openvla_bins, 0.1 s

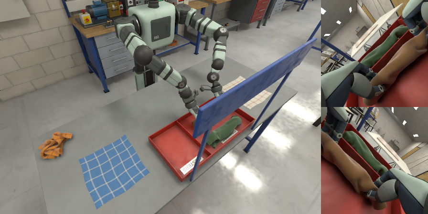R 224 88 941, 15 70 70, 58 52 -63, 2, tips 12 27 105, 15 41 105, 3 41 106, -11 39 103. L 351 18 1001, -3 79 62, -58 -51 63, 8, tips 14 -22 105, 19 -46 106, 5 -38 105, -11 -38 102. Base. Camera 770, -1 -69 -72

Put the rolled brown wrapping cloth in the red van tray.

127 128 129 130 126 130 1 128 128 128 128 128 128 128 128 128 128 128 128 128 128 129 129 127 129 0 128 128 128 128 128 128 128 128 128 128 128 128 128 128 128
